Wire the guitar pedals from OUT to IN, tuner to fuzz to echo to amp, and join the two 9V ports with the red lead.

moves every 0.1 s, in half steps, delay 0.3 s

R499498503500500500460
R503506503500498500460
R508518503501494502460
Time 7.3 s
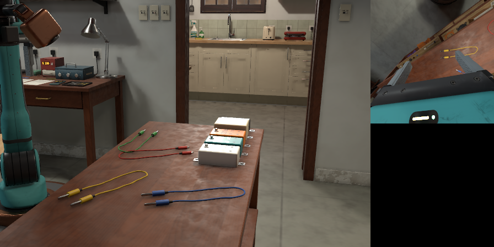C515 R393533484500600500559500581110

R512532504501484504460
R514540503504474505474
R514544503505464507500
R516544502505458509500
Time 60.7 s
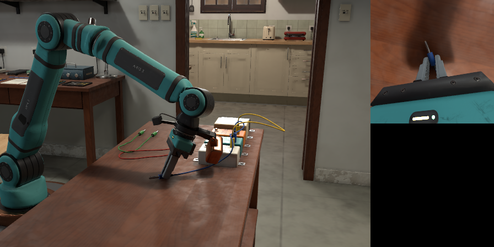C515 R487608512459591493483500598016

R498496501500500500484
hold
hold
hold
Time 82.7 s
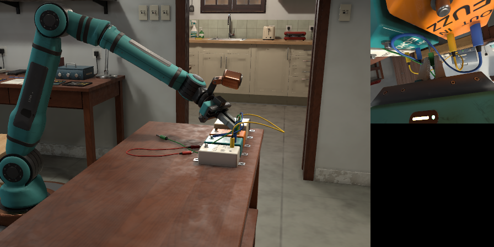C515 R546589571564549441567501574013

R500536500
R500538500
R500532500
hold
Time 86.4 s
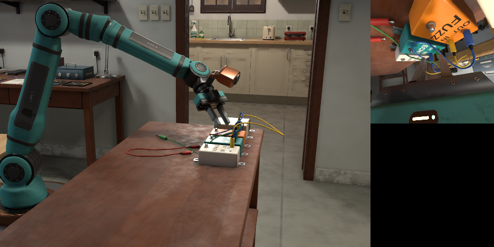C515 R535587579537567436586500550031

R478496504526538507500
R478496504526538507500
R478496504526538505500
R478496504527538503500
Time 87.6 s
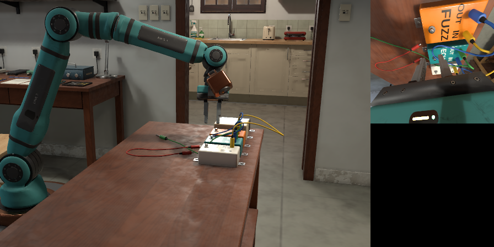C515 R524587581494595469598500482031

R480502499524538491500
R480504499524536489500
R480504499523536487500
R480504499522536485500
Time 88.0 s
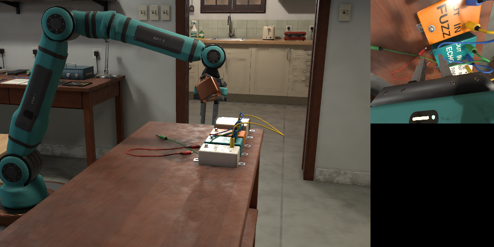C515 R521588581494599486591500459031

R482504498521538483500
R482506498521538481500
R482508498521538481500
R482508498520538479500
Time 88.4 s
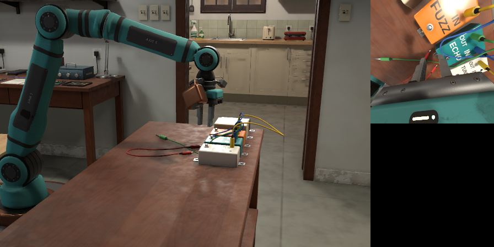C515 R519589581499600498582500442031

R482510498517538478500
R484508498515538477500
R484510498515536477500
R486510497515536477500
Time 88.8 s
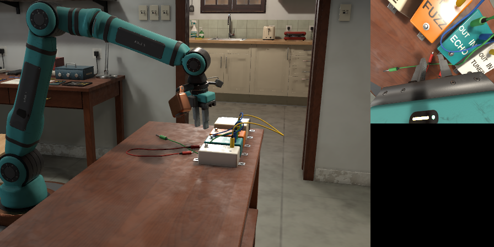C515 R516591581513599511564500423031

R486512497512536476500
R487512499510538475500
R487516499510536475500
R486524497508534477500
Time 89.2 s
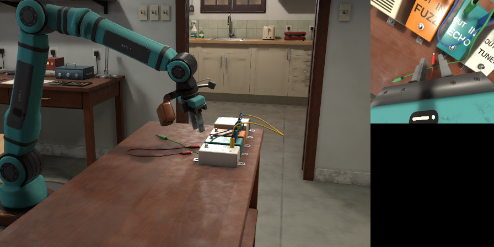C515 R514593580527595515548500412031

R486530497505526481500
R487532499502516489500
R489526500
hold
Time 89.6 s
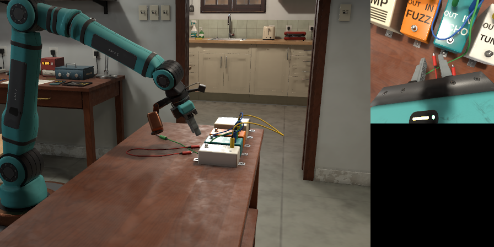C515 R512597580545588512525501403031

hold
hold
hold
hold
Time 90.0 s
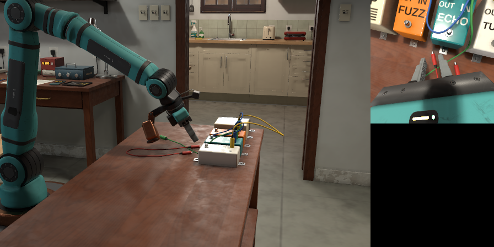C515 R510602580549587510521500402031

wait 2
R497506499
R497516499
R499526498
R499528498500498500500
R499524498
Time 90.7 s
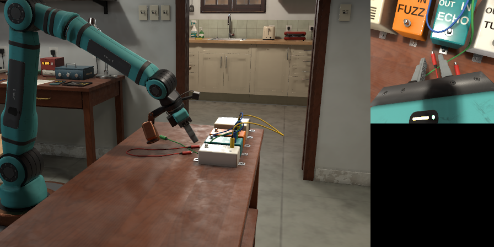C515 R510603580549587510521500402031

R497518499
hold
hold
R497498499
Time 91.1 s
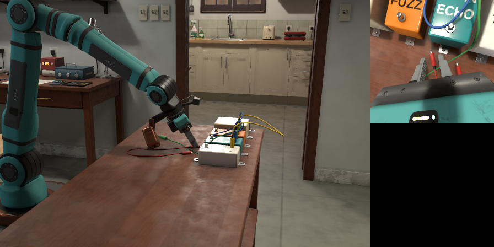C515 R511607580549587511522500402031

R497498499500500500469
hold
hold
hold
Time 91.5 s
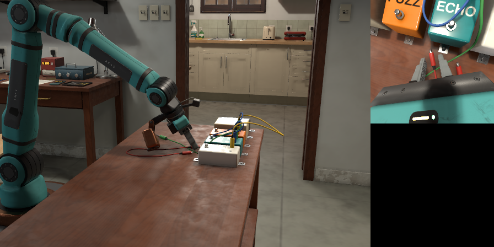C515 R510608579549587511522500402025

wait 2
R494484500
R487472499
R462464495500498500500
R438464490500496500500
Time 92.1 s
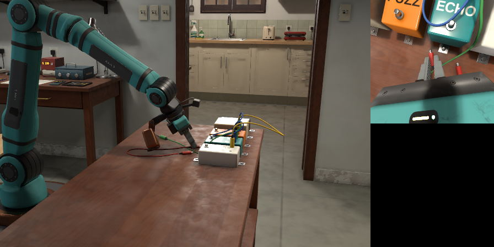C515 R510608579548587511522500402010

R418472487500492500500
R409484486500490500500
R405498487500490500500
R407506487500490500500
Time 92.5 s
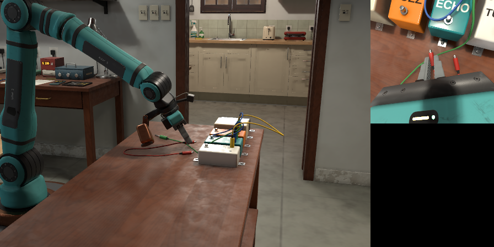C515 R502602578548587512524500403010

R417516489500492500500
R431526492500492500500
R453528495
R473524496500498500514
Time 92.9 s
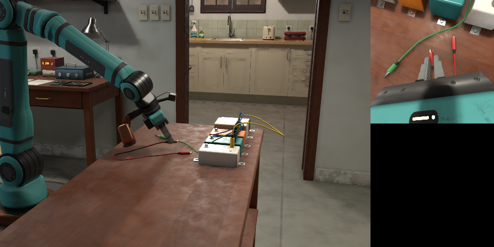C515 R486603576548586515530500404010

R489514498
hold
hold
hold
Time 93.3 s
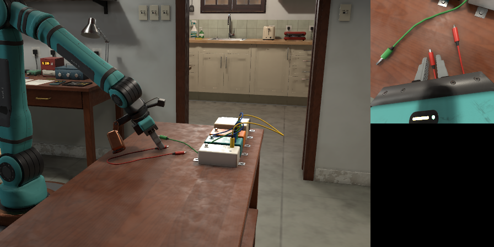C515 R480607575548586516532500405024

hold
R498486501500496500513
R498476501500490500500
R498466505500478500500
R499464509500466500500
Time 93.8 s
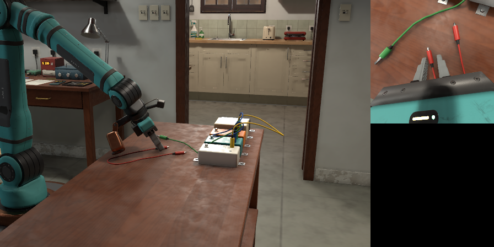C515 R480608575548586516532500405024

R499464513500458500500
R500468517500454500500
R500472522500454500500
R499474526500452500500
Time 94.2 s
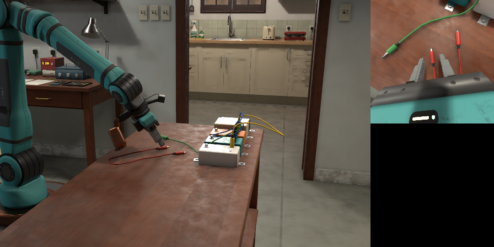C515 R480602576544587524548500412037

R500478528500452500500
R499478530500452500500
R499480530502454499500
R499482530502454499500
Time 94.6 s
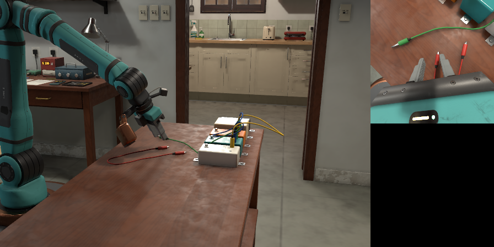C515 R480598579537587534568500427037

R499484530500452500500
R500486532500452500500
R500486532500452500500
R500488532500454500500
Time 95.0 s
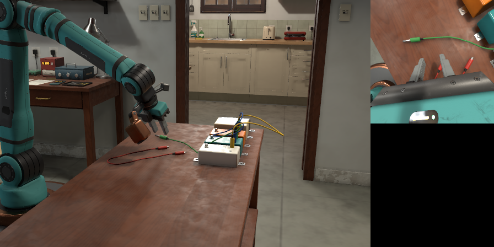C515 R480595585524587544588500452037

R500488532500454500500
R500488532502454499500
R498490533502452499500
R500492532501452502500
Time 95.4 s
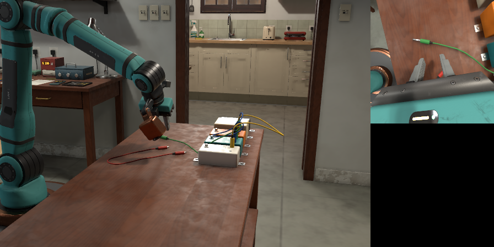C515 R480594590513587548597500475037

R500494532500452500500
R500498532500454500500
R500502532500454500500
R497504531501454502500
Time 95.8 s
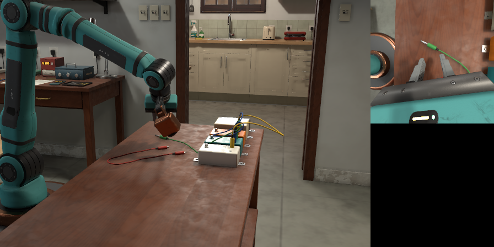C515 R481592597496587549600500507037

R499508530500452500500
R498514529502454499500
R499526526502458499500
R498534522500464500500
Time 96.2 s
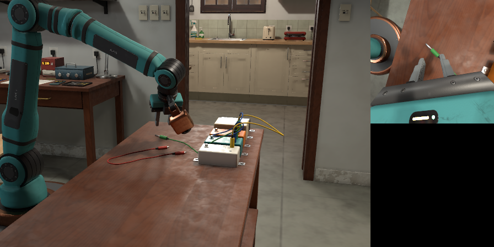C515 R481593601484587547595500531037

R498536518500476500500
R499532513
R497520508
hold
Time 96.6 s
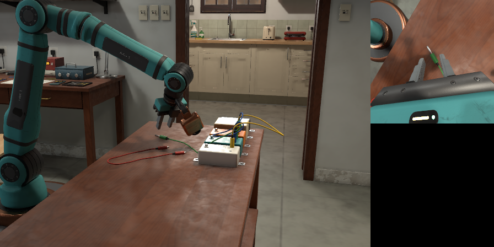C515 R481598606473587542584500554037

hold
hold
hold
hold
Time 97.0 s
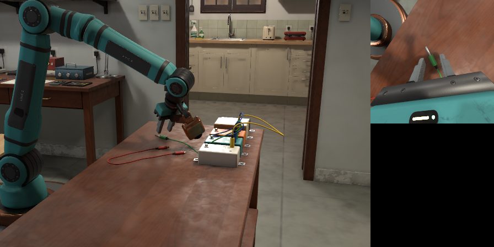C515 R481602607472587541583500556037

hold
R499502498500496500497
R501508497500492500500
R500514496500484500500
R499520496500480500500
R497520497500482500500
R497520499500488500500
R497516499
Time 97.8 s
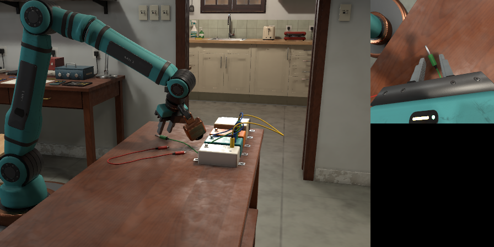C515 R481604607469587539579500561034

R498510501
R498504501
hold
R497498499500500500466
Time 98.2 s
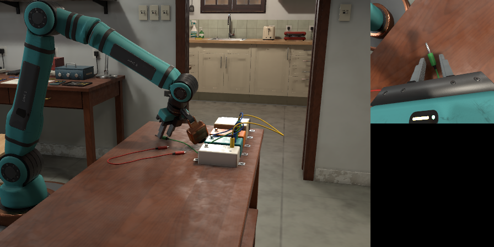C515 R481607607467587537575500566034

hold
hold
hold
hold
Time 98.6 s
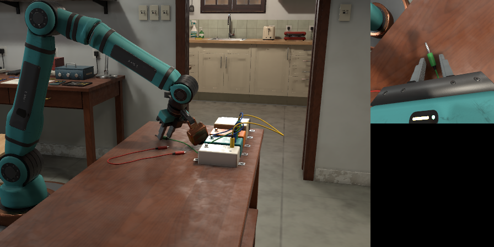C515 R481608607467587537575500566018

hold
R498484501
R498464501499500498500
R500430500496498495500
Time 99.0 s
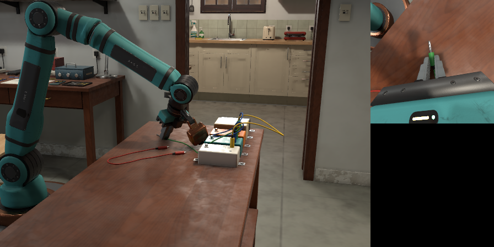C515 R481608607466587537575500566013

R504404499493496492500
R515388499483494485500
R527386498477490479500
R543392501473488474500
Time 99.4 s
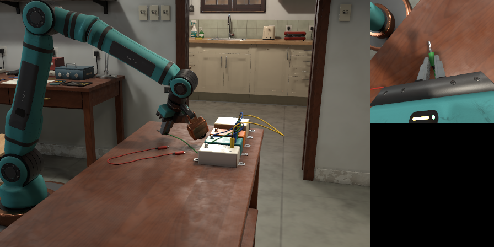C515 R482598607468588535574500567013

R556400500472488472500
R568410499471488470500
R577416498473488468500
R585424497473488468500
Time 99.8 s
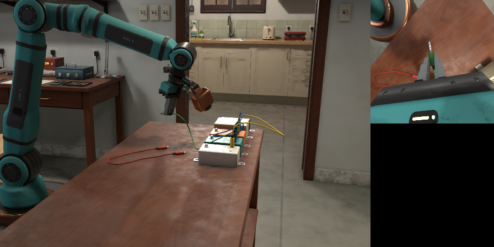C515 R488580607479596520570500572013

R589430498473488468500
R596436499473488468500
R598440499474486465500
R601444500474486465500
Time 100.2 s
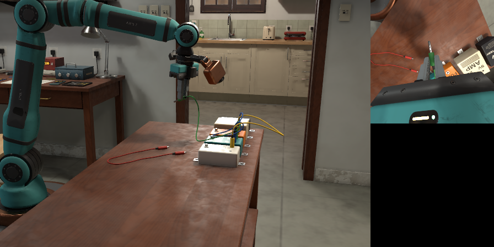C515 R501568606494600505565500576013

R602446497476486464500
R604448498476488464500
R604448498477488464500
R604450498477488462500
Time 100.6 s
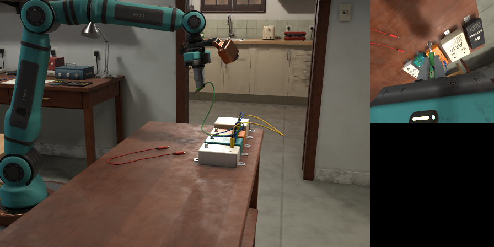C515 R518558606514598489559500581013

R604450498477488462500
R604452498477486462500
R605458500479486461500
R601476502479486461500
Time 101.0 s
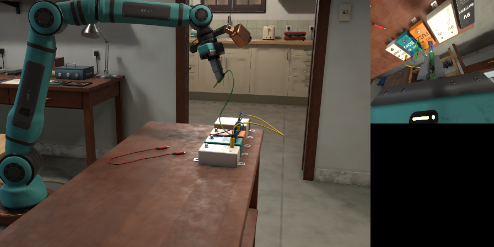C515 R537549606536591478553500585013

R588498505480488460500
R548536507481488462500
R505566509484488463500
R477584507484488465500
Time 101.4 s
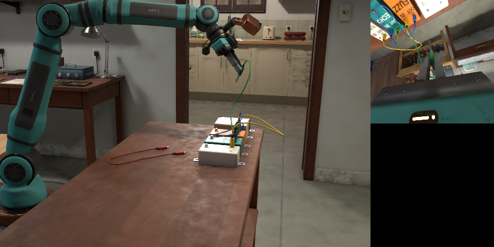C515 R557543607559575470545500589013

R471590507488490468500
R479592506491490476500
R484594504493492481500
R490592502
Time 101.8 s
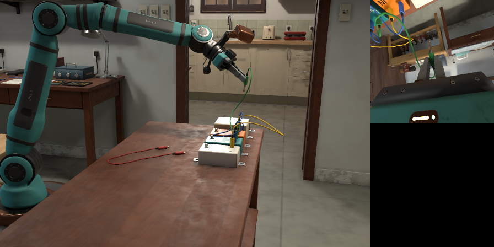C515 R557554608574559468540500592013

R492588501498498494500
R496570500
R497548499
R497522499
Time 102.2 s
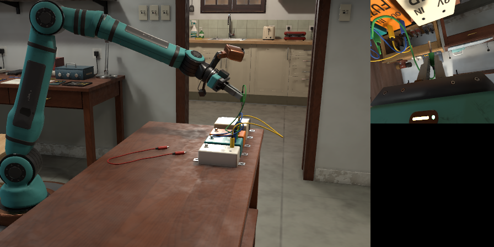C515 R555570608581550469536500593013

hold
hold
hold
hold
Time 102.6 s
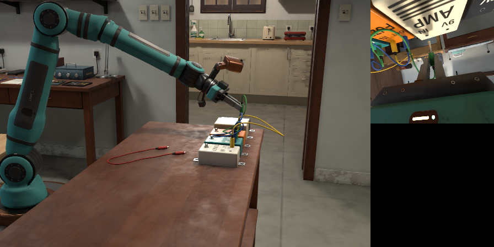C515 R555579608581550469536500593013

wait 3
R497500499
R497502499
R497506497
R497508497
R497508497
R497508497
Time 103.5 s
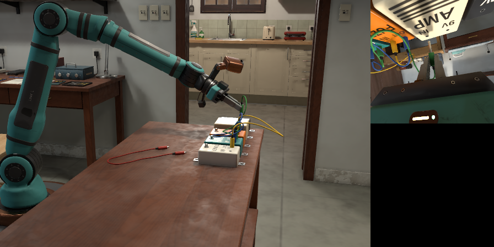C515 R555580608581550469536500593013

R497508499
R497508499
R497508499
R497508499
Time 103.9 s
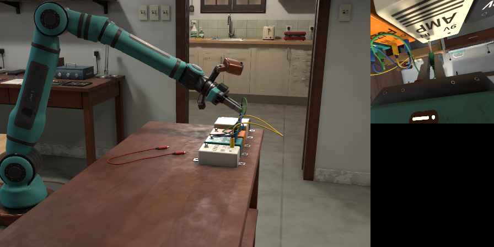C515 R555582608581550469536500593013

R497506499
hold
hold
hold
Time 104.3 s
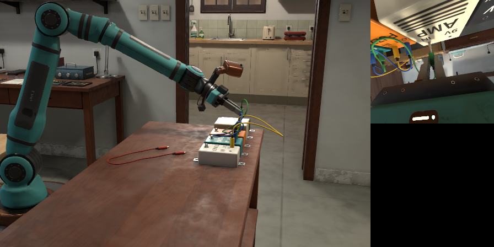C515 R555583608581550469536500593013

R497508499
R497518499
R497528499
R497534499
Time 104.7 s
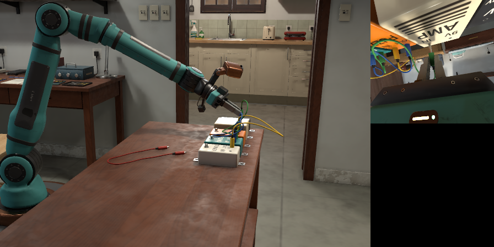C515 R555584608581550469536500593013

R499538498
R497536499
R499538498
R499530498
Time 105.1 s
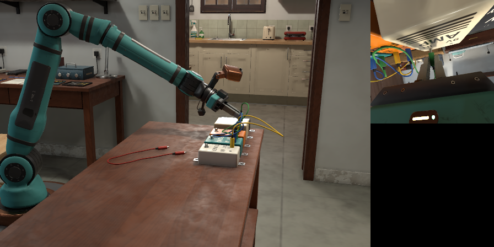C515 R555587608582548469536499593013

hold
hold
hold
R499512496
